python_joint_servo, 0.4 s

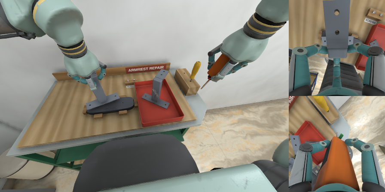R joints 130 64 -91 127 -119 132 -6, 372 -321 1099, 28 -8 -96, -90 -36 -23, 41, tips 0 -28 145, 28 16 146, -23 12 146. L joints 117 34 -89 119 -117 119 2, 433 142 1049, 23 8 -97, 72 -68 12, 28, tips 0 32 133, 24 -15 132, -5 -3 132. Torso joints 283. Base. Head -8 48. Camera 103 -13 1316, 66 -10 -75, -15 -99 0
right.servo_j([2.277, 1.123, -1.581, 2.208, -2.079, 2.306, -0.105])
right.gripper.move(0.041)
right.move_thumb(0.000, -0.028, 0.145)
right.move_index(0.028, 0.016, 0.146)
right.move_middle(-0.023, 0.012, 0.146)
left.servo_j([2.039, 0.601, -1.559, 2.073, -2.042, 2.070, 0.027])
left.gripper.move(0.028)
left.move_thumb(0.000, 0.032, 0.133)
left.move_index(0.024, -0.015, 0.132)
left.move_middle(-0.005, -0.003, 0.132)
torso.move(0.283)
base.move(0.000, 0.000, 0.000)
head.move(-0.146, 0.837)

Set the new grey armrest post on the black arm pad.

right.servo_j([2.279, 1.122, -1.580, 2.207, -2.078, 2.308, -0.106])
right.gripper.move(0.026)
right.move_thumb(0.000, 0.001, 0.129)
right.move_index(-0.011, -0.005, 0.121)
right.move_middle(0.014, -0.008, 0.119)
left.servo_j([1.998, 0.574, -1.527, 2.106, -2.021, 1.984, -0.138])
left.gripper.move(0.013)
left.move_thumb(0.000, 0.024, 0.130)
left.move_index(0.013, -0.006, 0.124)
left.move_middle(0.004, 0.001, 0.125)
